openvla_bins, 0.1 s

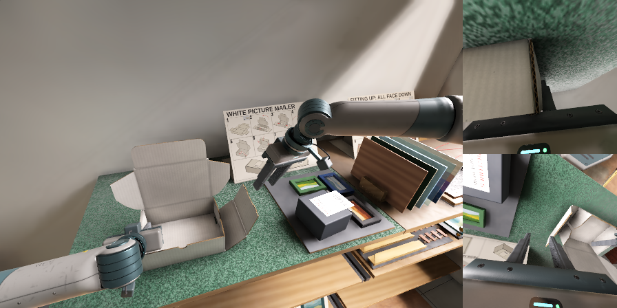R 104 89 650, -32 65 69, -83 16 -53, 50. L -270 231 661, -22 8 97, -96 14 -22, 9. Base. Camera 574, 0 -85 -53

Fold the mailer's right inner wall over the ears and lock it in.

125 135 138 124 131 143 101 128 128 128 128 128 128 8 128 128 128
